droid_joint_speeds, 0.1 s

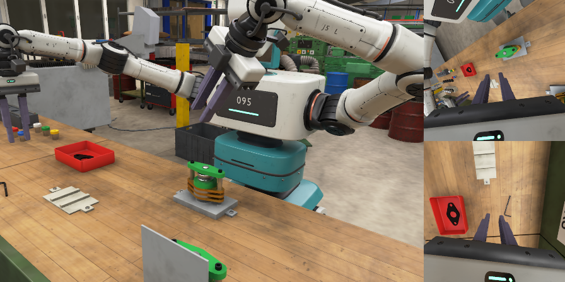R joints 117 35 -118 36 -67 101 -80, 580 -435 135, 0 1 -100, 98 -22 0, 27. L joints 128 41 -95 94 142 -80 45, 401 57 256, -6 -57 -82, 21 79 -57, 26. Torso joints 252. Base. Camera 934 496 418, -75 -58 -32, -62 79 2

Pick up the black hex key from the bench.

[-0.28, 0.09, 0.04, 0.04, 0.03, -0.23, 0.13, 0.79, 0.06, 0.29, 0.00, 0.03, 0.08, 0.17, 0.38, 0.80, 0.000, 0.000, 0.000, 0.00]
